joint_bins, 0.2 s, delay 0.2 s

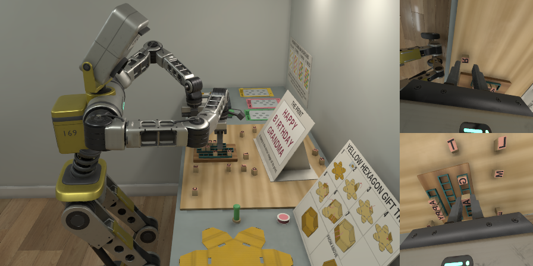R joints 85 4 -83 72 -97 95 76, 472 37 79, 0 0 -100, -14 -99 0, 19. L joints 118 49 -126 116 -80 70 141, 395 213 72, 1 0 -100, 99 -15 1, 28. Torso joints 358. Base. Camera 223 -1328 790, 11 90 -43, 99 -14 -3

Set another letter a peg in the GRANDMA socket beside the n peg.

128 128 128 128 128 128 128 33 127 128 128 128 127 128 129 66 128 128 128 128
